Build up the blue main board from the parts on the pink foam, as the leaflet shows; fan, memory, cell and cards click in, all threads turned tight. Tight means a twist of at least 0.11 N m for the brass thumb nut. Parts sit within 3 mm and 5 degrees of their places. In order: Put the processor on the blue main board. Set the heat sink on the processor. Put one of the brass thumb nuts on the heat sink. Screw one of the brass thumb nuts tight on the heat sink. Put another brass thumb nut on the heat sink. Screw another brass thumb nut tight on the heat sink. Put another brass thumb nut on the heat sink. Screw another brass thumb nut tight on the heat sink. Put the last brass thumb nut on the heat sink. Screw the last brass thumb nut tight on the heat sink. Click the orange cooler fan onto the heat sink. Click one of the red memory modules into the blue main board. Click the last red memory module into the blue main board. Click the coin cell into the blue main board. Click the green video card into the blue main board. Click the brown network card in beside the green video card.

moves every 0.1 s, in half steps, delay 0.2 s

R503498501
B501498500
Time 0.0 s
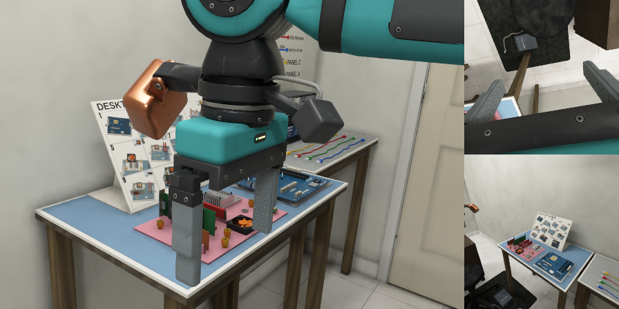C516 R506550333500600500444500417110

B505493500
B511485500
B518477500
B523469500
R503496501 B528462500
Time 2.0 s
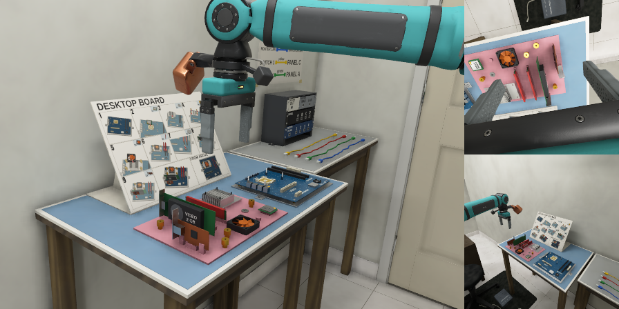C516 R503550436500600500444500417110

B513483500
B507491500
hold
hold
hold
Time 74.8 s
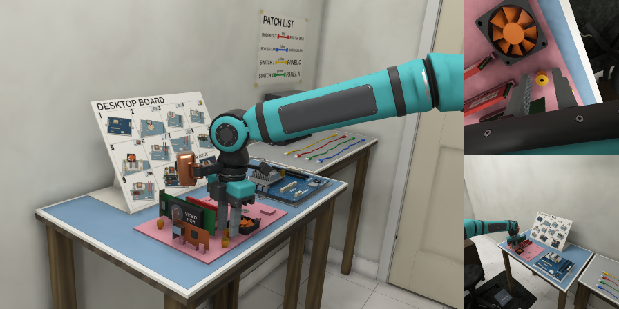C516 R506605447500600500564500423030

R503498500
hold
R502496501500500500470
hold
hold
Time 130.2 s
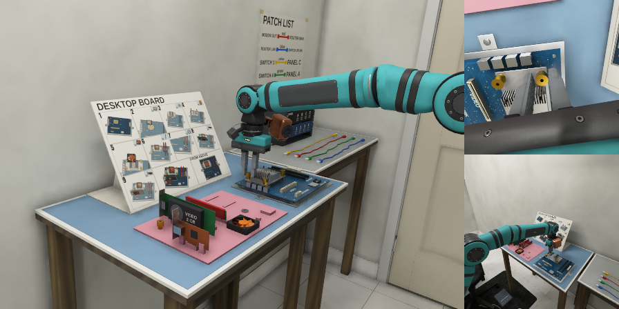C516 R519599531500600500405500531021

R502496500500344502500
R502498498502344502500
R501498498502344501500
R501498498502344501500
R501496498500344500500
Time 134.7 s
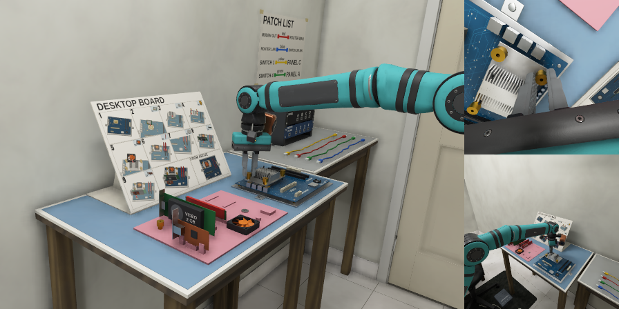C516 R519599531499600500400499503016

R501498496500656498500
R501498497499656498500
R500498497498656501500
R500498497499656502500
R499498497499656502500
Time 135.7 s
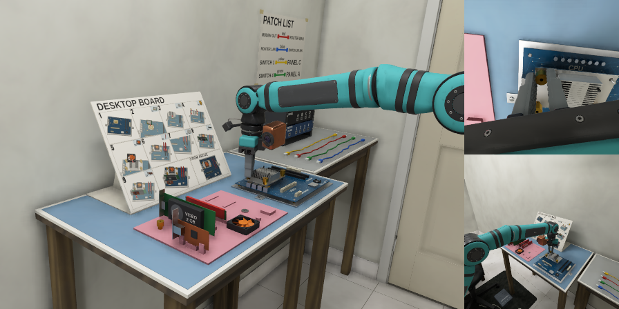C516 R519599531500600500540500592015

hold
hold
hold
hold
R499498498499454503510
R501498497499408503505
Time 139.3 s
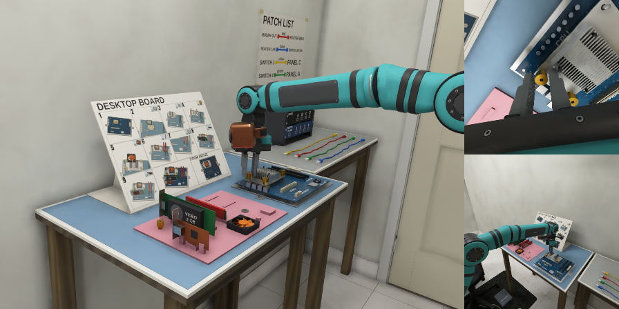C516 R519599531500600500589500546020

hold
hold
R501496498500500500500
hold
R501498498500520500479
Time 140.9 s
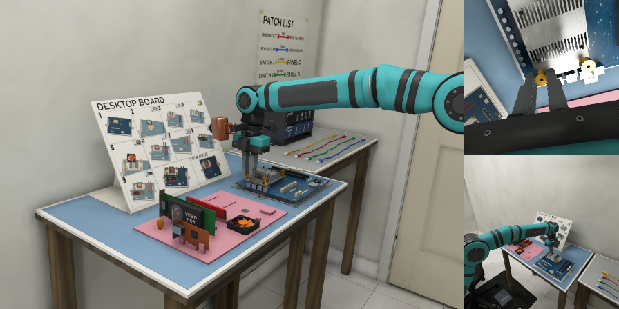C516 R519599531500600500562500421015

R501498498501656498500
R502498498500656498500
R502498498500656498500
R501498498502656500500
R501498497502656499500
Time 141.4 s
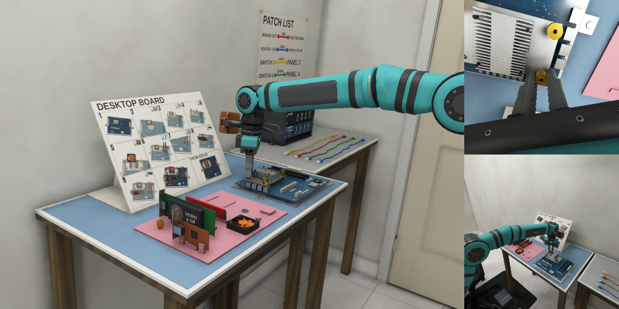C516 R519599531500600500465500406015

R502498496502656499500
R503498497501656498500
R502498496498656499500
R501498496498656499500
R502498496498656500500
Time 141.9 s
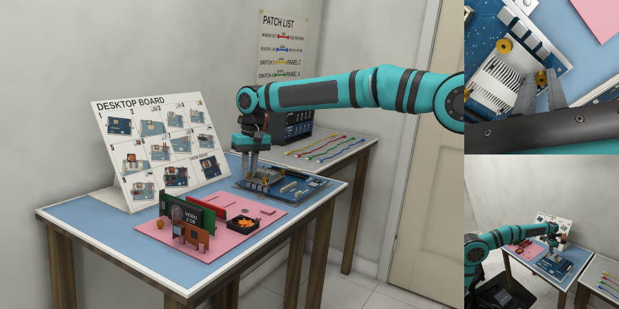C516 R519599531500600500402500481015

R502498498500656498500
R501498497499656498500
R501498497499656498500
R500498497500656500500
R500498497500656500500
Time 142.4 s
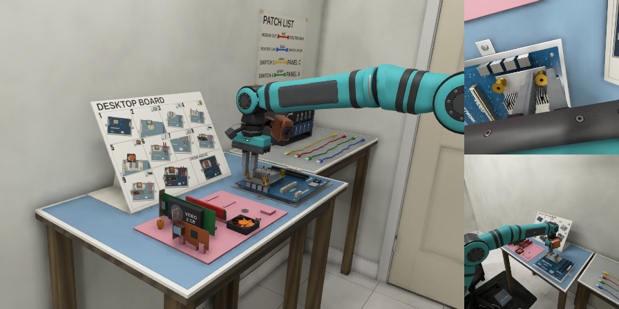C516 R519599531500600500425500566015

R501498498500656500500
R500498498500652500500
R500498498500620502500
hold
hold
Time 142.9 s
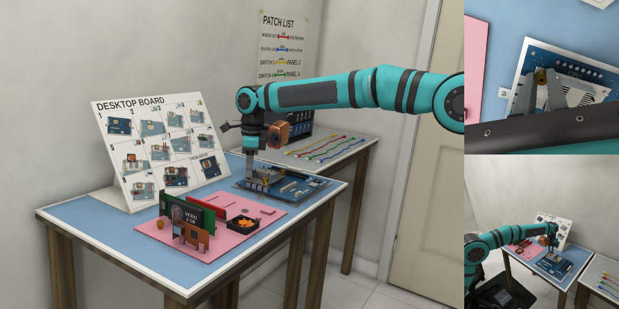C516 R519599531501600500526500597015

hold
R501498497500504500500
hold
hold
R501498497500456500510
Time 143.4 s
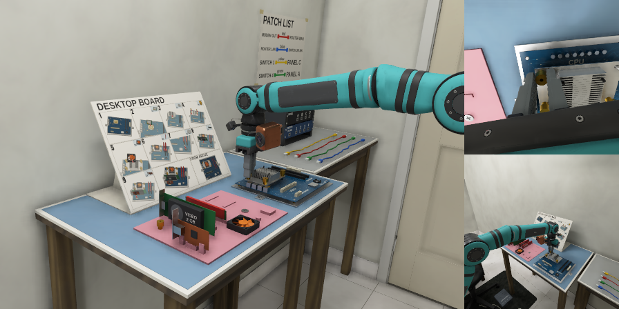C516 R519599531500600500547500588015

R501498497498410501506
R501498497498370501500
R501498502500352500500
R500498500500346500500
R500496498502344500500
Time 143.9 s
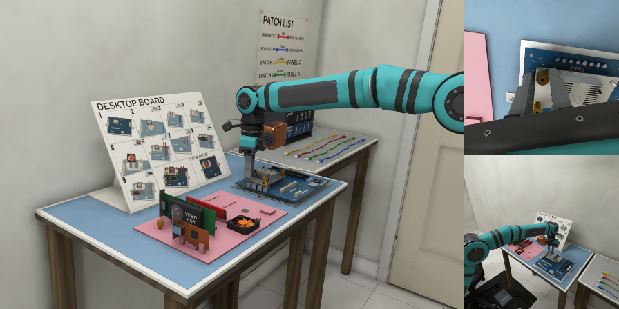C516 R519599531500600499506501600021

R500498498500344500500
R501498498500344500500
R501498498500344500500
R502498499501344502500
R501496497501344502500
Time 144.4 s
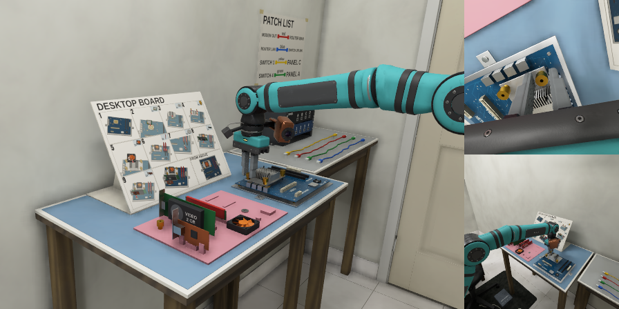C516 R519599531500600499419501558021

R501496498501344502500
R502496498500344502500
R502498498500344502500
R501498498500344500500
R501496498502346501500
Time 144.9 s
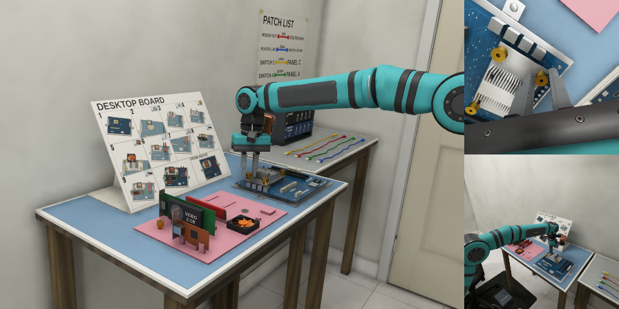C516 R519599531500600499408500461021

R500496497501346501500
R502496499500344503500
R502496499498344501500
R502498500498344500500
R500498498500344500500
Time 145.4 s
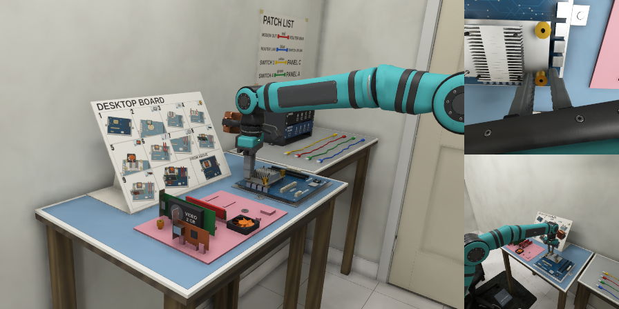C516 R519599531500600500474500403021

R500498498500344502500
R501496498499344502500
R501496498499344502500
R501496499500344500500
R501498497500344500500
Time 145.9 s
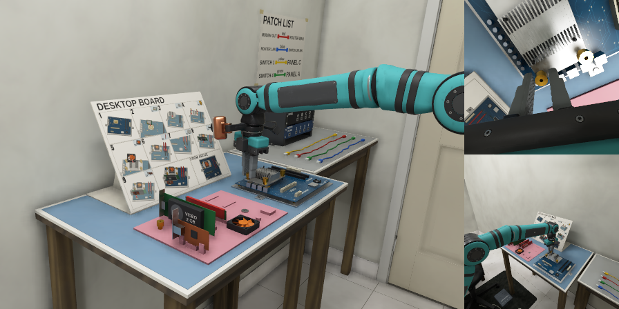C516 R519599531500600500569500428021

R501498497500344500500
R502498498500344498500
R502496498500364498500
R500496498498408500500
R501496498498450499500
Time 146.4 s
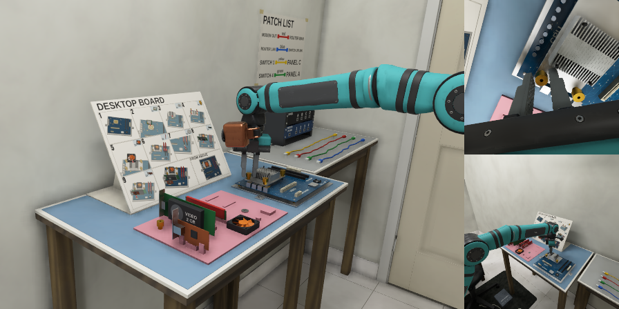C516 R519600531500600500595500531021

hold
hold
hold
hold
hold
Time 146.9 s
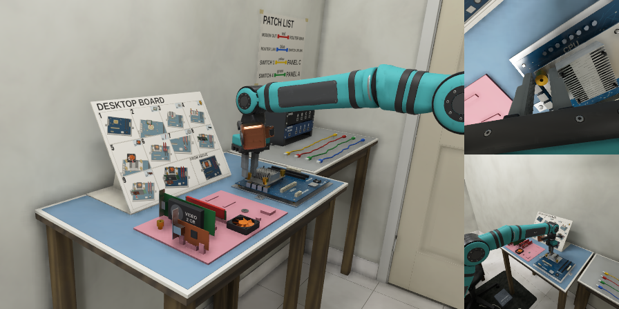C516 R519599531500600499581500558021

R501498498502546501479
R501498498502592501500
R501498498502630501500
R501498498500648500500
R501498498500654500500
R500498498500656500500
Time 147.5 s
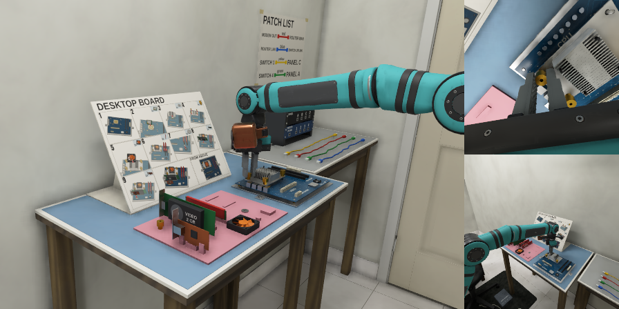C516 R519599531500600500598500518015

R502498498500656500500
R502498499502656499500
R502498499502656499500
R501498499501656499500
R501496498501656498500
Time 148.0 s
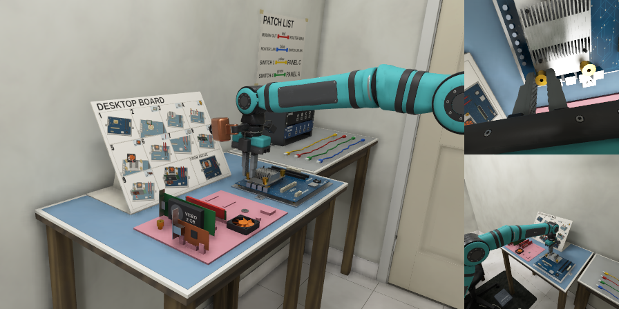C516 R519599531500600500575500433015

R501496498500656500500
R502496498500656500500
R502496498500656500500
R502496498500656500500
R501496497502656499500
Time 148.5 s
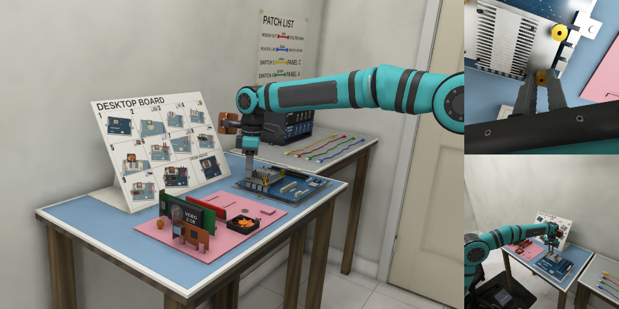C516 R519599531500600500482500402015

R501496497502656499500
R503496497501656499500
R502496497500656500500
R501496498498656499500
R502496498498656500500
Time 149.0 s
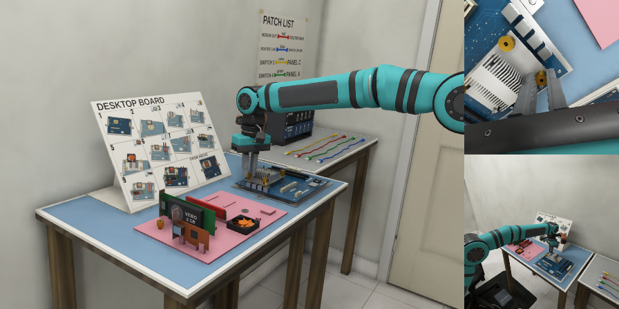C516 R519599531499600500404500473015

R502496498498656500500
R501496498500656500500
R501496497499656498500
R500496497499656498500
R500496497500656500500
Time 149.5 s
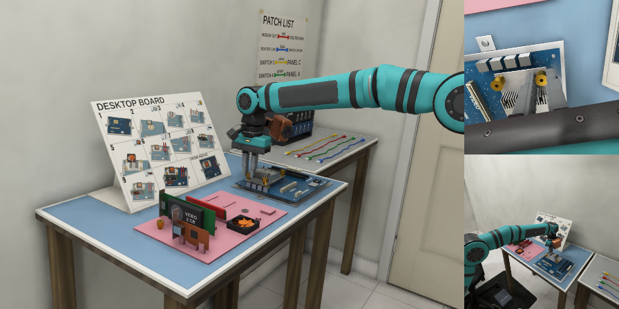C516 R519600531500600501426499568015

R501496498500656500500
R501496498499656502500
R500496498500636502500
R500496498500594502500
hold
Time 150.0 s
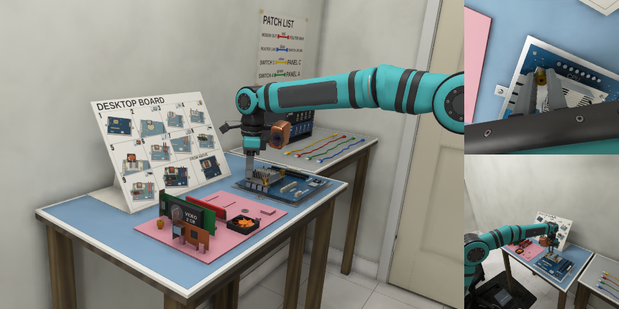C516 R519600531501600500518500598015

hold
hold
hold
hold
R501496497500456500510
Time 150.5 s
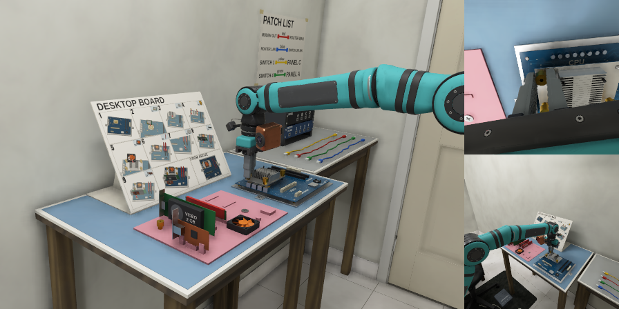C516 R519600531500600500547500588015

R501496497500412500506
R502496499500372500500
R502498499500354500500
R502498500500348500500
R500498498500346500500
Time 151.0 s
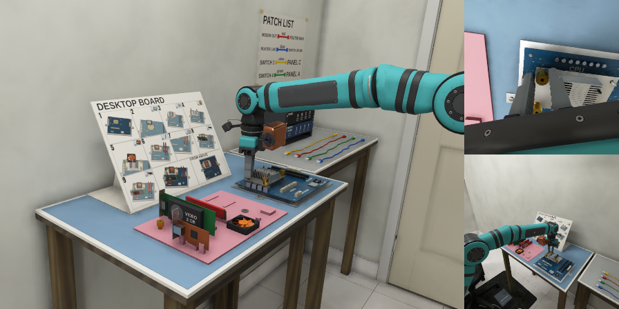C516 R519599531500600500507500600021

R500498498500346500500
R501496498500346500500
R501496498500346500500
R502496499501346502500
R501498497501346502500
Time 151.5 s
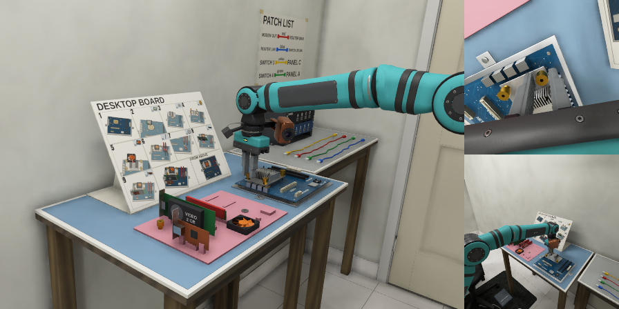C516 R519599531500600499420500560021

R501498497501346502500
R500498498502346500500
R500498498502346500500
R501498498502346501500
R501496498500374500500
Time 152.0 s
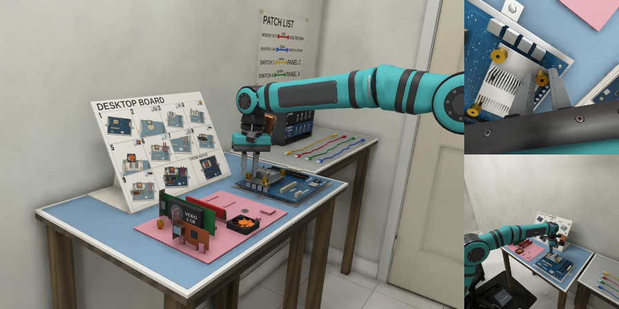C516 R519599531500600499404500474021

R501496498499418502500
hold
hold
hold
hold
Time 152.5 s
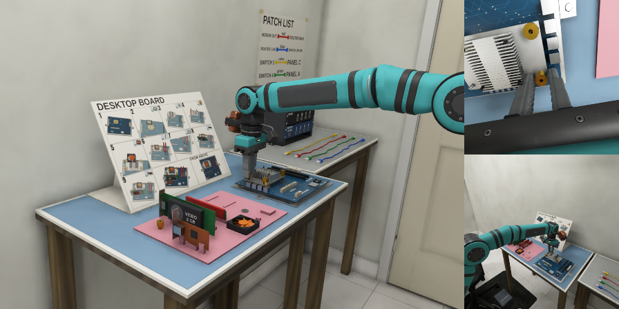C516 R519599531500600500447500415021

R502498499500504500479
R502498499502534499500
R502498499502568499500
R502498499502598499500
R502496499500608500500
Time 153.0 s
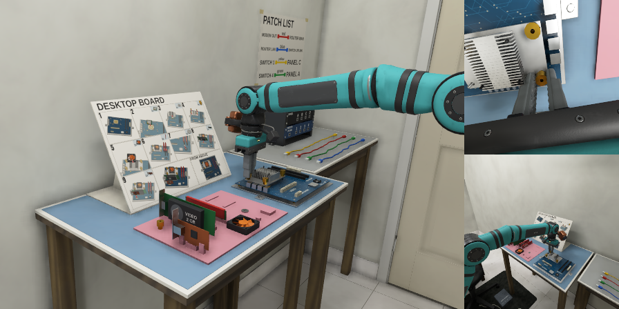C516 R519599531500600500446500416015

R501496499501594501500
R501496498502572501500
R501496498502554501500
R501496498500544500500
R501496498500542500500
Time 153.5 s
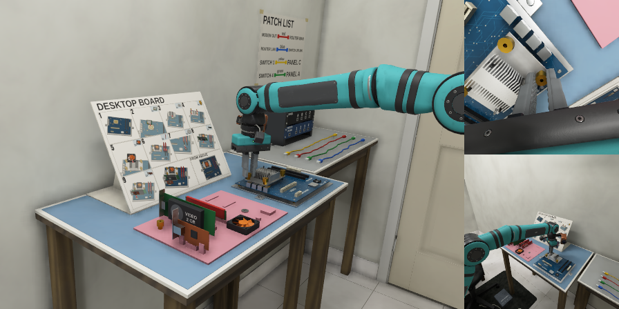C516 R519599531500600500407500464015

R501496498500540500500
R500496498500540500500
R502496498500540500500
R502496498500540500500
R502496498500540500500
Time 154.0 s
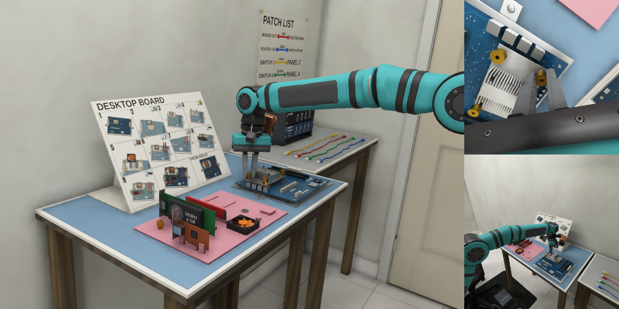C516 R519599531500600500401500490015

R502496498500540500500
R502496498500540500500
R502496498500540500500
R502496498500542500500
R502496498500542500500
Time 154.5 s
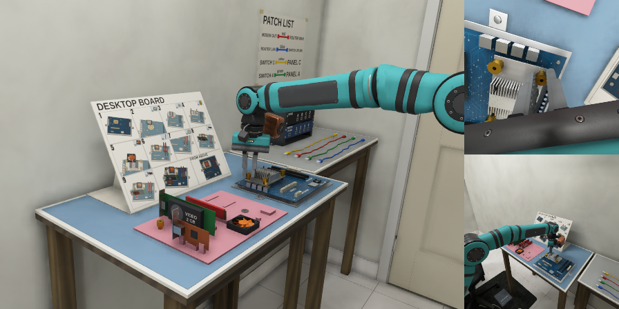C516 R519599531500600500401500513015

R501496498500542500500
R501496498500540500500
R501496497500540500500
R502496499500540500500
R502496499500540500500
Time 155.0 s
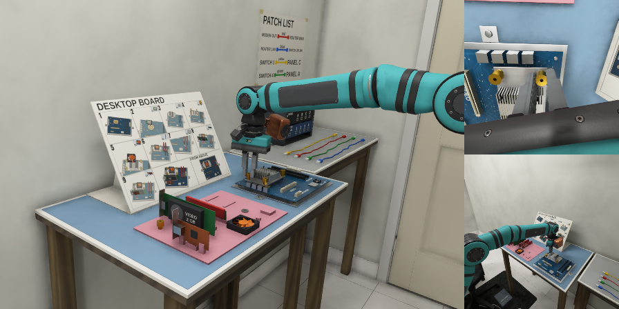C516 R519599531500600500409500540015

R502496499500540500500
R502496499500540500500
R502496499500540500500
R502496499500540500500
R502496499500542500500
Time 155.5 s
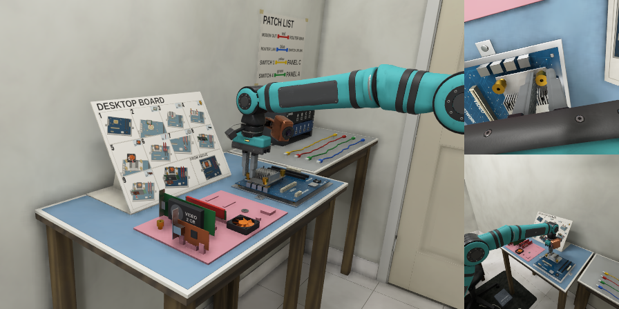C516 R519599531500600500422500562015

R501496499500542500500
R501496499500542500500
R501496499500540500500
R501496498500540500500
R501496498500540500500
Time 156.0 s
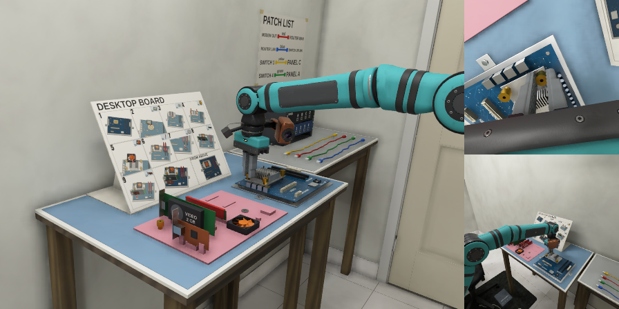C516 R519599531500600500440500580015

R501496498500540500500
R501498498500492500500
hold
hold
hold
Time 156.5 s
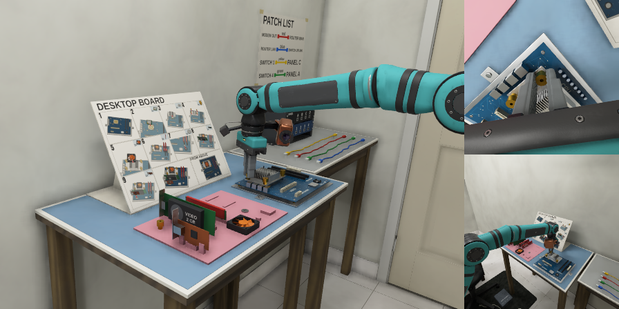C516 R519599531500600500455500589015

hold
R501498498500512500500
R501498498500526500500
R501498498500540500500
R501498498500546500500
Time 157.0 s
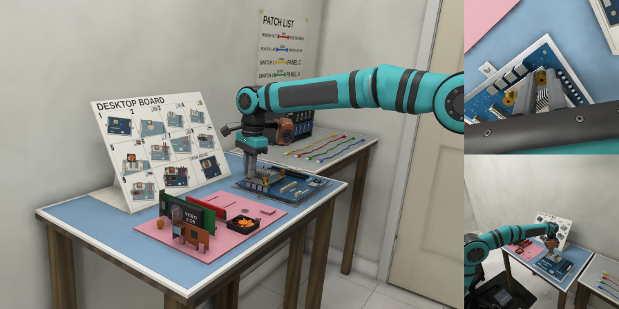C516 R519599531500600500450500587015

R501498498500536500500
hold
hold
hold
hold
